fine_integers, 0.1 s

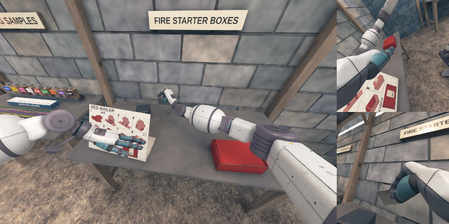R 959 151 1000, 53 70 -48, 61 8 79, 0, tips 22 47 152, 25 64 154, 9 55 81. L 474 279 973, 3 -10 -99, -24 97 -10, 35, tips 73 -128 92, 37 -177 120, 6 -189 126. Base. Camera 201 10 1456, 78 7 -62, 10 -100 0
95934,15091,99985,13718,22353,15369,0,2185,4669,15217,2524,6373,15445,886,5491,8136,47375,27934,97301,-3793,30997,-1597,3490,7255,-12796,9161,3705,-17717,11977,634,-18935,12591,0,0,0

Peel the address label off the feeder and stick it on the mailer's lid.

93158,9517,100159,14024,22016,15633,23,2284,5219,15067,2624,5823,15295,886,5491,8036,47329,27848,97344,-3790,30997,-1552,3488,7205,-12788,9149,3687,-17644,12049,663,-18967,12524,-7,-18,2
